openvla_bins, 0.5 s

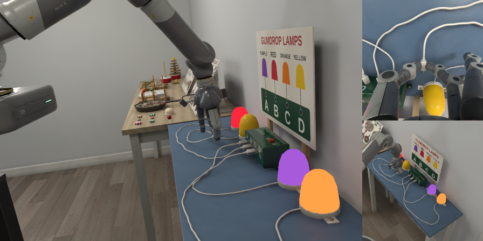R 123 46 1135, 22 95 25, -11 -23 97, 7, tips 0 -14 174, 30 100 175, 0 16 177, -30 105 172. Camera 400, -12 -96 -25

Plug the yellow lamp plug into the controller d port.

143 136 47 180 126 133 1 128 128 128 128 128 128 128 128 128 128 128 128
